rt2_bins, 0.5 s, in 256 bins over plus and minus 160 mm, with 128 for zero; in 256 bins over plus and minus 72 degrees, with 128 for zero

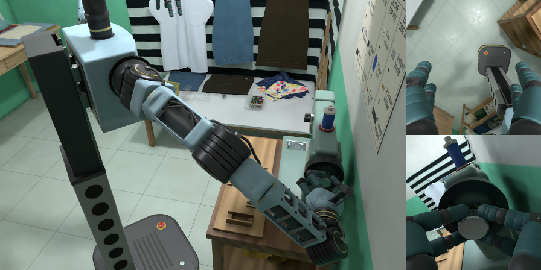R 438 -522 205, 70 71 0, 64 -63 -44, 9, tips 19 -12 107, 19 13 108, -19 13 108, -19 -13 107. L 382 292 475, 0 0 -100, 0 -100 0, 112, tips 19 66 131, 19 -66 131, -19 -66 131, -19 66 131. Base. Camera -116 -927 819, 36 72 -59, 87 -48 -5

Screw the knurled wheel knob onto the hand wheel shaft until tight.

0 126 127 128 113 113 129 198 128 116 132 128 143 134 128 144 134 128 112 134 128 128 128 128 128 128 0 128 128 128 128 128 128 128 128 128 128 128 128 128 128 128
